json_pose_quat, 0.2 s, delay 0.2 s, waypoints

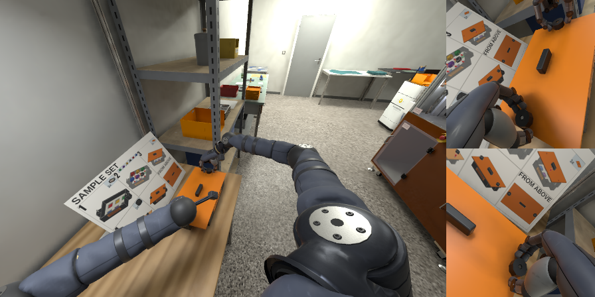R 604 -375 72, -1 0 -100, 78 63 -1, 33, tips 15 23 124, 23 71 125, 6 71 125, -10 41 65, -21 39 59. L 454 -151 75, 0 -1 -100, -99 15 0, 34, tips 15 -22 125, 24 -71 125, 6 -71 125, -10 -40 66, -22 -40 59. Base. Head -41 36. Camera 116 -57 637, 61 -52 -59, -65 -76 0
{"right": {"position": [0.604, -0.375, 0.072], "rotation": [0.002, -0.433, -0.902, 0.003], "gripper": 0.033, "thumb": [0.015, 0.023, 0.124], "index": [0.023, 0.071, 0.125], "middle": [0.006, 0.071, 0.125], "ring": [-0.010, 0.041, 0.065], "little": [-0.021, 0.039, 0.059]}, "left": {"position": [0.454, -0.151, 0.075], "rotation": [0.003, 0.653, -0.757, 0.002], "gripper": 0.034, "thumb": [0.015, -0.022, 0.125], "index": [0.024, -0.071, 0.125], "middle": [0.006, -0.071, 0.125], "ring": [-0.010, -0.040, 0.066], "little": [-0.022, -0.040, 0.059]}, "base": [0.000, 0.000, 0.000], "head": [-0.707, 0.630]}

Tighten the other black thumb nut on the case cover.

{"right": {"position": [0.605, -0.374, 0.073], "rotation": [0.001, -0.303, -0.953, -0.002], "gripper": 0.024, "thumb": [0.015, 0.027, 0.124], "index": [0.023, 0.066, 0.125], "middle": [0.006, 0.065, 0.125], "ring": [-0.010, 0.040, 0.066], "little": [-0.021, 0.040, 0.059]}, "left": {"position": [0.454, -0.151, 0.074], "rotation": [-0.001, 0.755, -0.656, -0.003], "gripper": 0.012, "thumb": [0.015, -0.028, 0.125], "index": [0.024, -0.066, 0.125], "middle": [0.006, -0.065, 0.125], "ring": [-0.010, -0.040, 0.065], "little": [-0.021, -0.039, 0.059]}, "base": [0.000, 0.000, -0.001]}
